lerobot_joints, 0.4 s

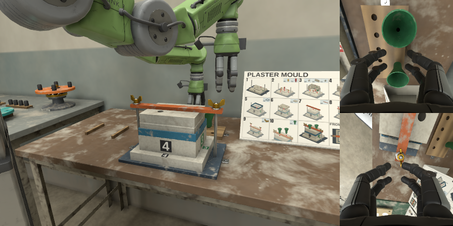R joints -6 -22 84 54 111 157 76, 474 -157 259, 0 -1 -100, 74 67 0, 22, tips 19 -19 147, 18 19 147, -18 19 146, -18 -19 147. L joints -9 35 18 32 32 -104 -110, 628 114 88, -1 0 -100, 87 48 -1, 44, tips 19 30 147, 18 -30 147, -18 -30 147, -18 30 147. Torso joints 825. Base. Camera -43 -545 371, 59 75 -29, 78 -62 -4
{"right_j1.pos": -6.2, "right_j2.pos": -22.0, "right_j3.pos": 84.1, "right_j4.pos": 54.3, "right_j5.pos": 111.5, "right_j6.pos": 157.3, "right_j7.pos": 75.7, "right_grip.pos": 18, "right_thumb_x.pos": 18.6, "right_thumb_y.pos": -18.7, "right_thumb_z.pos": 147.0, "right_index_x.pos": 18.4, "right_index_y.pos": 19.4, "right_index_z.pos": 146.9, "right_middle_x.pos": -18.4, "right_middle_y.pos": 18.7, "right_middle_z.pos": 146.5, "right_ring_x.pos": -18.4, "right_ring_y.pos": -19.4, "right_ring_z.pos": 146.5, "left_j1.pos": -8.7, "left_j2.pos": 35.2, "left_j3.pos": 18.2, "left_j4.pos": 32.1, "left_j5.pos": 32.5, "left_j6.pos": -103.8, "left_j7.pos": -109.8, "left_grip.pos": 35, "left_thumb_x.pos": 18.6, "left_thumb_y.pos": 30.1, "left_thumb_z.pos": 146.8, "left_index_x.pos": 18.4, "left_index_y.pos": -29.9, "left_index_z.pos": 146.8, "left_middle_x.pos": -18.4, "left_middle_y.pos": -30.0, "left_middle_z.pos": 146.8, "left_ring_x.pos": -18.4, "left_ring_y.pos": 29.7, "left_ring_z.pos": 146.9, "t1.pos": 825.0, "forward.pos": 0.0, "left.pos": 0.0, "turn_left.pos": 0.0}

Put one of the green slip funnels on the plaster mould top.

{"right_j1.pos": -6.1, "right_j2.pos": -22.0, "right_j3.pos": 85.2, "right_j4.pos": 53.4, "right_j5.pos": 111.0, "right_j6.pos": 157.9, "right_j7.pos": 75.1, "right_grip.pos": 17, "right_thumb_x.pos": 18.6, "right_thumb_y.pos": -19.2, "right_thumb_z.pos": 147.2, "right_index_x.pos": 18.4, "right_index_y.pos": 19.2, "right_index_z.pos": 147.0, "right_middle_x.pos": -18.4, "right_middle_y.pos": 18.5, "right_middle_z.pos": 146.8, "right_ring_x.pos": -18.4, "right_ring_y.pos": -19.2, "right_ring_z.pos": 146.6, "left_j1.pos": -8.8, "left_j2.pos": 39.3, "left_j3.pos": 10.9, "left_j4.pos": 28.8, "left_j5.pos": 28.2, "left_j6.pos": -94.0, "left_j7.pos": -113.9, "left_grip.pos": 35, "left_thumb_x.pos": 18.7, "left_thumb_y.pos": 30.2, "left_thumb_z.pos": 146.8, "left_index_x.pos": 18.4, "left_index_y.pos": -30.0, "left_index_z.pos": 146.8, "left_middle_x.pos": -18.4, "left_middle_y.pos": -30.5, "left_middle_z.pos": 146.5, "left_ring_x.pos": -18.4, "left_ring_y.pos": 29.7, "left_ring_z.pos": 146.8, "t1.pos": 820.9, "forward.pos": -0.1, "left.pos": 0.0, "turn_left.pos": 0.0}
